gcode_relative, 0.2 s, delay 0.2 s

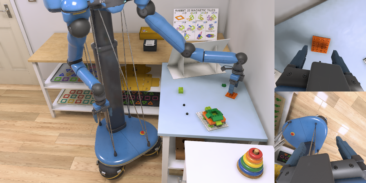R 180 -212 735, 0 0 -100, 0 -100 0, 94. L 541 582 820, 0 0 -100, 31 -95 0, 74. Base. Camera 1236 -593 1756, -68 42 -60, 56 83 -5

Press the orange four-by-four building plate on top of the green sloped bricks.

T2 G91 G1 X0.0 Y-0.2 Z-6.6
